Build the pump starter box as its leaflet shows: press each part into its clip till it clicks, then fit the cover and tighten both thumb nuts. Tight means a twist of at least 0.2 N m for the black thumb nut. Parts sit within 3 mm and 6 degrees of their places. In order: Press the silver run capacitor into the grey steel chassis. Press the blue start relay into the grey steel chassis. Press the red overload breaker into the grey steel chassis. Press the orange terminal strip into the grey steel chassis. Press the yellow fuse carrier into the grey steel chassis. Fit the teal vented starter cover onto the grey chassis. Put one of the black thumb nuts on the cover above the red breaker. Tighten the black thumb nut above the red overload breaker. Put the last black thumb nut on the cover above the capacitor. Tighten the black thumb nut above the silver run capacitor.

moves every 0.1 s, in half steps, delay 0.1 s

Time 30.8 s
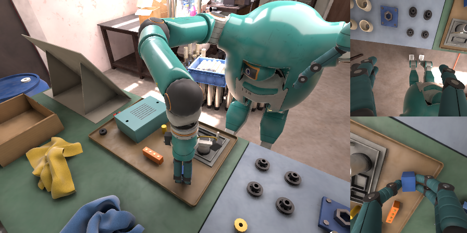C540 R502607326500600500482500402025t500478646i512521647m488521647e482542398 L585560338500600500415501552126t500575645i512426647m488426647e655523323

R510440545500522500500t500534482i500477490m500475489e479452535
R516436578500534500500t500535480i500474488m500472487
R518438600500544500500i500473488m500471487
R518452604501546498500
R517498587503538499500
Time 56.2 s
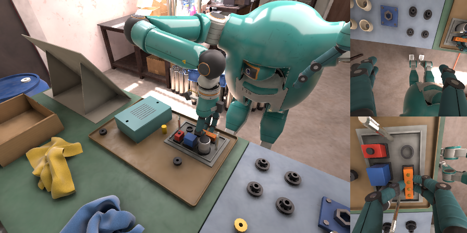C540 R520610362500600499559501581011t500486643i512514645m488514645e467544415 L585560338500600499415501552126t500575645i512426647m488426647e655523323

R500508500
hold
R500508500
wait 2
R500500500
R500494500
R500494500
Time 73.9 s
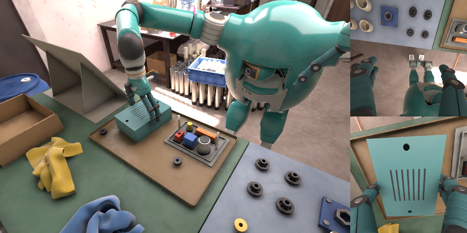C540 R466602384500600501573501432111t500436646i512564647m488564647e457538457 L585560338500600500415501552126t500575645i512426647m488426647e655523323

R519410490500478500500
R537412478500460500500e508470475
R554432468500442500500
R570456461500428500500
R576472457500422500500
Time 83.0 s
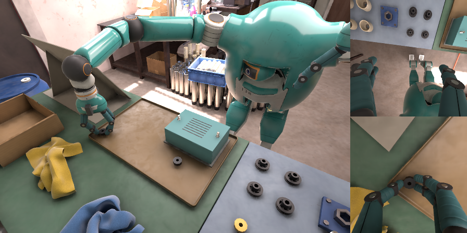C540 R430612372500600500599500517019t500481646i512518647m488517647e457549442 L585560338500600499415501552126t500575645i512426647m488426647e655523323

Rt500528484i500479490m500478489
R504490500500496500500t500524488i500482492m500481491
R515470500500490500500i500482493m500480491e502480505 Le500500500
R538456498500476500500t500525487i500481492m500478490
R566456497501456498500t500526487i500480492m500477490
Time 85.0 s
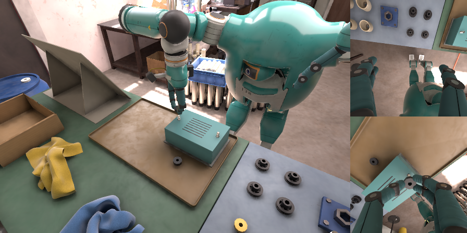C540 R498588369500600500477500597015t500484644i512516646m488516646e460539433 L585560338500600499415501552126t500575645i512426647m488426647e655523323

Rt500523489m500479491
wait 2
R499508497e503494497
R500516496501500503500
R501516498
R500512500500500500500
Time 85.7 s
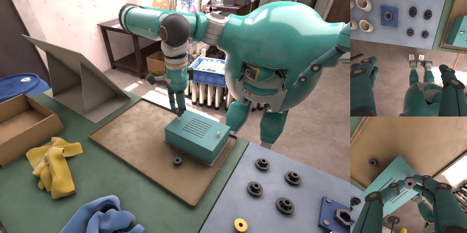C540 R498590368499600500477499597015t500484644i512516646m488516646e461538433 L585560338500600499415501552126t500575645i512426647m488426647e655524323

R500510500
R500508500
R500508500
R500508500t500522490
R500506500
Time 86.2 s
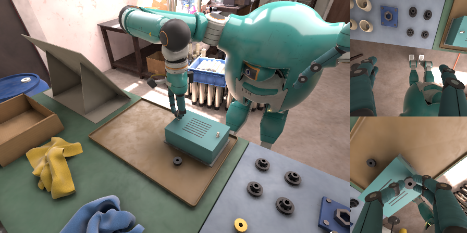C540 R498593368500600500477500597015t500484644i512516646m488516646e460540432 L585560338500600499415501552126t500575645i512426647m488426647e655524323

hold
Ri500482492m500480491
Rt500522490i500483493
Rt500521490
R500504500m500481492
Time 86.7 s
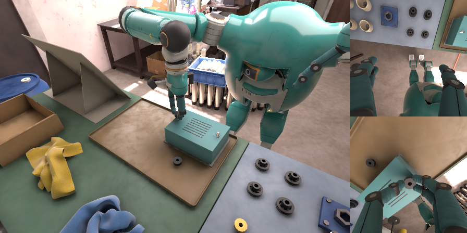C540 R498593368500600500477500597015t500484645i512516646m488516646e460540432 L585560338500600499415501552126t500575645i512426647m488426647e655524323

R500510500
R500512500
R500508500500508500500
R498504499500548500500
R498502499500592500500
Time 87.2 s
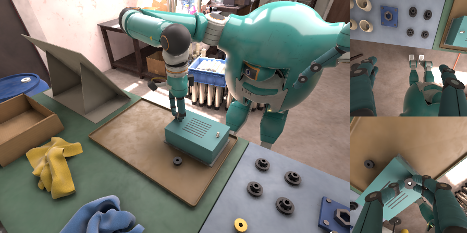C540 R498595368500600500491500600015t500484645i512516646m488516646e460541432 L585560338500600499415501552126t500575645i512426647m488426647e655524323

R498502499500614500500e501490503
R498502499500616500500
R498502499499618502500
R500502500499618502500e501492503
R500502500500618500500
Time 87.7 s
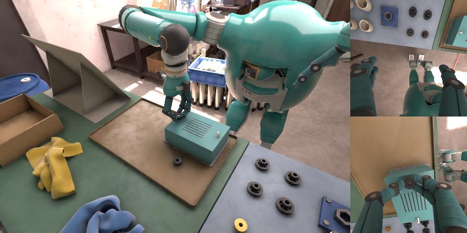C540 R498595369500600500584500554015t500484645i512516646m488516646e460539433 L585560338500600499415501552126t500575645i512426647m488426647e655523323

R500502500500616500500e504486502
R500502500499616502500
R501502498499616502500
R501502498500616500500
R501502498500618500500e500490504
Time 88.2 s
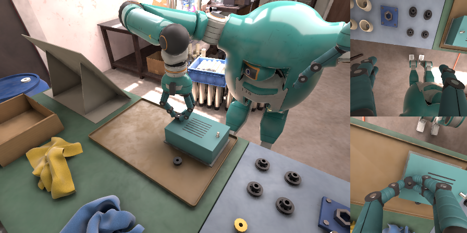C540 R498595369500600500592500461015t500484645i512516646m488515646e461537434 L585560338500600499415501552126t500575645i512426647m488426647e655523323

R501502498499618502500
R501502498499616502500
R501502498500618500500e504486502
R499502497500618500500
R499502497499616502500
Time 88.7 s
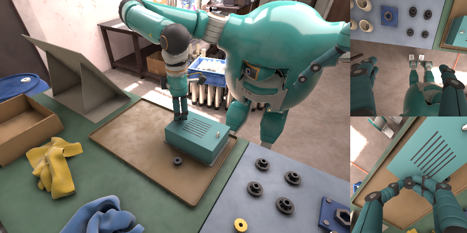C540 R498595369500600500507500400015t500483645i512515645m488515646e461534434 L585560338500600499415501552126t500575645i512426647m488426647e655523323

R500502496499618502500
R499502497500618500500e504486500
R499502497500618500500
R499502497500618500500
R499502497499618502500
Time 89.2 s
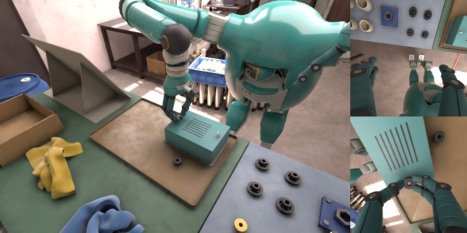C540 R498595369500600500415500448015t500483645i512515645m488515646e462531434 L585560338500600499415501552126t500575645i512426647m488426647e655523323

R497502497499618502500e505488498
R497502497500618500500
R497502497500618500500
R496502498500610500500e504488500
R498502499499570502500
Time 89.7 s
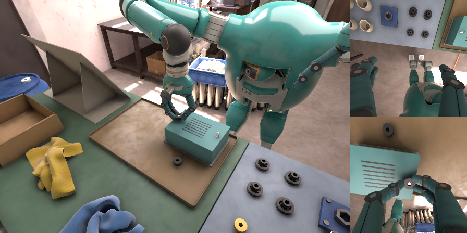C540 R498596369500600500415500552015t500483645i512515645m488515646e463529434 L585560338500600499415501552126t500575645i512426647m488426647e655523323

hold
R498502499500504500500
hold
Rt500517493i500488496m500486495
R498502499500498500500t500506498i500496499m500495499
R498502499500494500500t500499500i500501500m500501500
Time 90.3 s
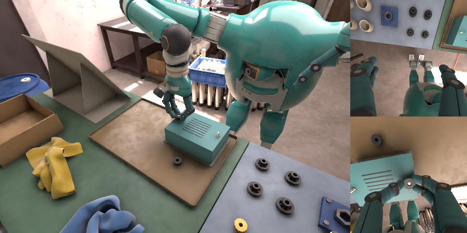C540 R498596369500600500427500569015t500483645i512515645m488515646e464527434 L585560338500600499415501552126t500575645i512426647m488426647e655523323

R498502499500492500500t500498500i500502500m500502500
R498502499500484500500t500497500i500503500m500503500
R500502500500446500500t500496500i500504500m500504500
R500502500500404500500t500492500i500508500m500509500
R500500500500386500500m500510500e497506501
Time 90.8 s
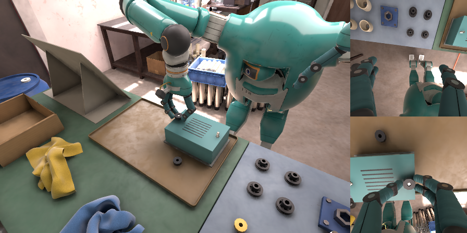C540 R498596369499600500415500552023t500479645i512519646m488519647e463528434 L585560338500600500415501552126t500575645i512426647m488426647e655523323

R499500502501382498500i500506501m500506500
R501498503501382498500
R499500502500382500500
R500500500500382500500e497506501
R500500500500382500500
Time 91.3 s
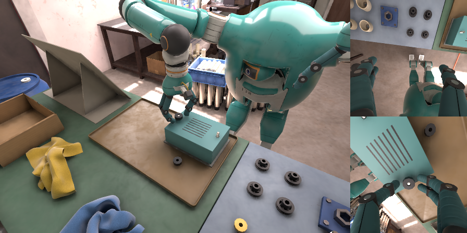C540 R498596369500600499420500439037t500472645i512526647m488527647e462532434 L585560338500600499415501552126t500575645i512426647m488426647e655523323

R500500500500382500500
R497500501500382500500e497508501
R497500501500382500500
R498500499500382500500
R498500499501382498500
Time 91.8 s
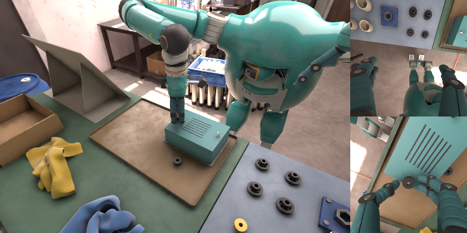C540 R498596369500600499518499402037t500472645i512526647m488527647e461535435 L585560338500600499415501552126t500575645i512426647m488426647e655523323

R499500497501382498500e499506497
R501500498500382500500
R500500500500382500500
R500500500500382500500e499508497
R501500498500382500500
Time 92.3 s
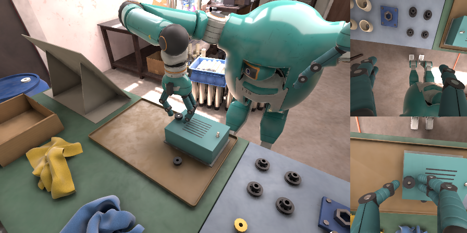C540 R498596369501600500596499472037t500472645i512526647m488527647e461537434 L585560338500600500415501552126t500575645i512426647m488426647e655523323

R501500498500382500500
R501500498500382500500e500508496
R500500500500382500500
R502500501500382500500
R503500499500380500500e498506499
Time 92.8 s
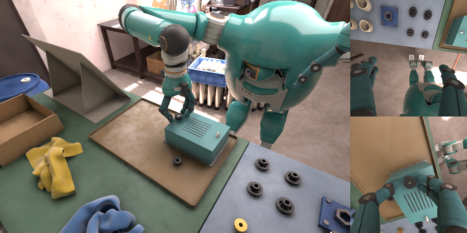C540 R498595369500600500568500573037t500472645i512526647m488527647e460540433 L585560338500600500415501552126t500575645i512426647m488426647e655523323

R501500498500382500500
R500500500500382500500
R502500501500390500500e498508499
R502498501500430500500
R500500500
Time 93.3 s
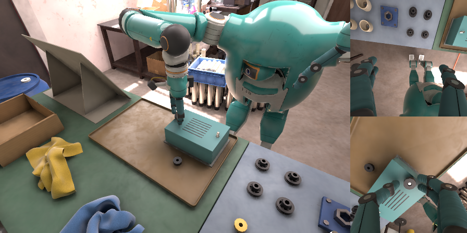C540 R498595368500600500478500597037t500472645i512526647m488527647e460541432 L585560338500600500415501552126t500575645i512426647m488426647e655523323

R500502500500496500500
hold
hold
Rt500504500i500495500m500496500
Rt500510500m500490500
Rt500504500i500494500m500495500
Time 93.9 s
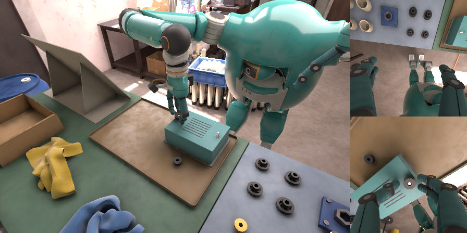C540 R498596368500600500467500594034t500474645i512524647m488525647e460541432 L585560338500600500415501552126t500575645i512426647m488426647e655523324

Rt500504500i500494500m500495500
Rt500503499i500497499m500497499
Rt500514495i500490496m500490496
Rt500503499i500497499m500497499
Rt500511496i500490497m500490497
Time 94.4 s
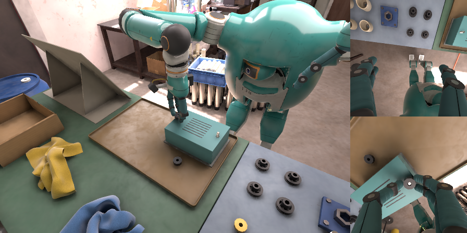C540 R498596368500600500467500594018t500482644i512517645m488518646e460542432 L585560338500600500415501552126t500575645i512426647m488426647e655523324

Rt500518492i500485495m500484495
Rt500519491i500484494m500483494
R500498500500508500500t500514494i500489496m500488496
R498498499500550500500t500512495i500491497m500489496
R498500499500594500500t500511496i500492498m500490497e501492503
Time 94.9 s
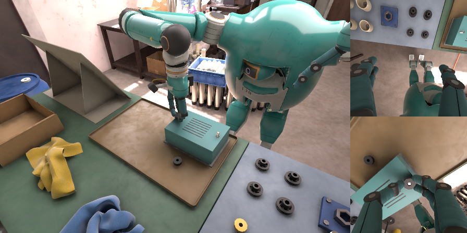C540 R498596369500600500474500596016t500483644i512515645m488517646e460541432 L585560338500600500415501552126t500575645i512426647m488426647e655523324

R498500499500614500500
R498498499500618500500e500490504
R500500500500620500500t500513495i500490496m500489496
R500500500499620502500m500488496e500490504
R500500500500620500500t500512495
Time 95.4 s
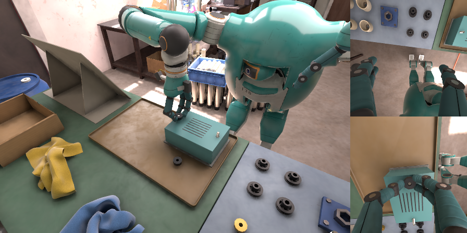C540 R498596369500600500572500570017t500483644i512516646m488518646e460539433 L585560338500600499415501552126t500575645i512426647m488426647e655523324

R500500500500620500500i500491497m500489497e504486502
R501500498500620500500t500511496m500490497
R501500498499618502500
R501500498500620500500t500510496i500492497m500491497
R501500498500620500500m500492497e501490503
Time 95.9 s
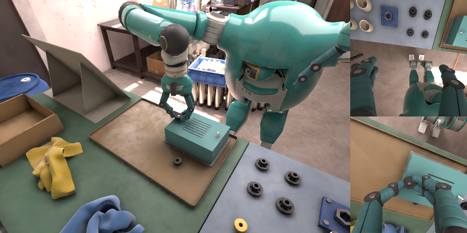C540 R498596369500600500594500466016t500482645i512515646m488517646e461537434 L585560338500600499415501552126t500575645i512426647m488426647e655523323

R501500498500620500500t500509497i500494498m500493498
R501500498499620502500m500494498e504486502
R501500498499620502500
R499500497500618500500
R499500497500620500500t500509497i500495499e502490501
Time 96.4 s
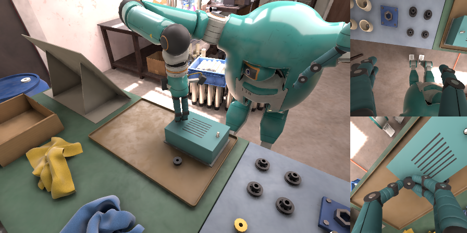C540 R498596369500600500500500400017t500482645i512515646m488517646e461534434 L585560338500600499415501552126t500575645i512426647m488426647e655524323

R499500497499620502500i500496499m500495498
R501500498499618502500t500508497e504486500
R499500497500620500500i500497499
R499500497500620500500t500507497m500496498
R499500497499620502500e504486500
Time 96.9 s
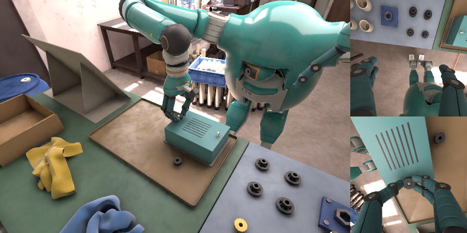C540 R498596369500600500416500446017t500481645i512515646m488517646e462532434 L585560338500600499415501552126t500575645i512426647m488426647e655523323

R499500497499620502500t500508497
R499500497500620500500t500510496i500496498m500494498
R498500499500620500500t500512496i500494498m500492498e504488500
R498500499499610502500i500493497m500491497
R498500499499570502500t500513495i500492497m500490497
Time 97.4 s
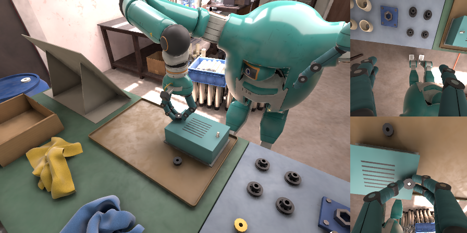C540 R498596369500600500414500552017t500482645i512515646m488517646e463529434 L585560338500600499415501552126t500575645i512426647m488426647e655523323

hold
Rt500511496i500493498m500491497
R500500500
Rt500508497i500495498m500494498
R500500500500498500500t500503499i500498499m500498499
R498500499500496500500t500499500i500501500m500501500
R498500499500494500500t500498500i500502500m500502500
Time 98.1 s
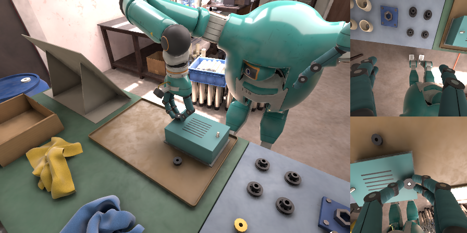C540 R498596368499600500426500568017t500482645i512515646m488517646e463528434 L585560338500600500415501552126t500575645i512426647m488426647e655523323

R500500500500484500500t500497500i500503500m500503500
R500500500500446500500t500496500i500504500m500504500
R500500500501404498500t500493500i500508500m500507500e498506499
R501502503501384498500i500508500
R501500503500382500500
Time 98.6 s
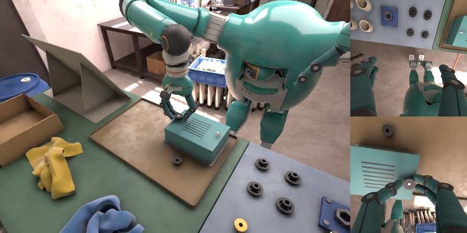C540 R498596368500600500403500523030t500475645i512522646m488524646e463530434 L585560338500600499415501552126t500575645i512426647m488426647e655523323

R499500502500384500500e497508501
R500500500500384500500
R500500500500382500500
R499500502500380500500e497508501
R497500501501382498500
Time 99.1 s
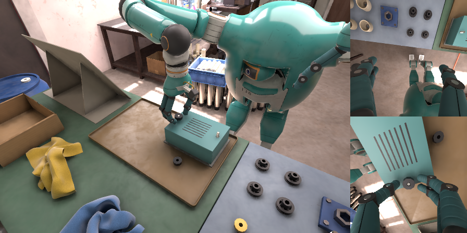C540 R498596369500600499428499431036t500473645i512526646m488526646e462532434 L585560338500600500415501552126t500575645i512426647m488426647e655523323

R498500499501382498500
R498502499500382500500e498506499
R500500500500382500500
R500498500500382500500
R498502499500382500500
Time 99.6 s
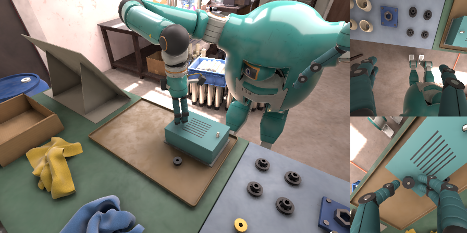C540 R498596369500600500540500408036t500473645i512526646m488526646e461535434 L585560338500600499415501552126t500575645i512426647m488426647e655523323

R498502499500382500500e499508497
R501500498500382500500
R501498498500382500500
R500500500500384500500e499508497
R500502500501382498500
